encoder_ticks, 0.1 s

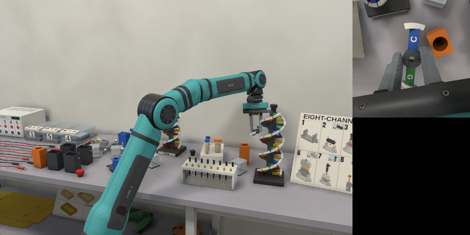R joints 15 26 62 -12 99 -37, 845 -258 173, -19 -16 -97, -36 93 -9, 27. Base. Camera -494 -777 590, 78 57 -25, 58 -81 -1
2219,2346,2753,1910,3178,1632,27,0,0,2048

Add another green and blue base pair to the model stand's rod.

2163,2304,2772,1896,3172,1518,0,0,0,2048
